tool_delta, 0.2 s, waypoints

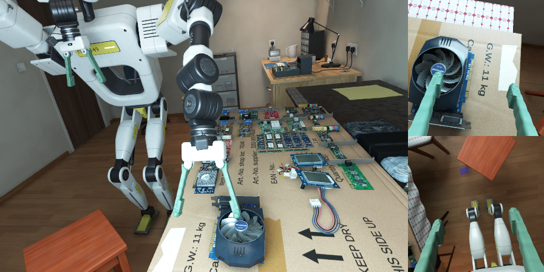R -481 117 945, 0 100 0, -99 0 15, 124. L -44 377 434, -8 87 -48, -98 1 18, 124. Camera 1182, -5 40 92, 99 13 0

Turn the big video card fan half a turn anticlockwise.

R501500500 L506511507498500500499
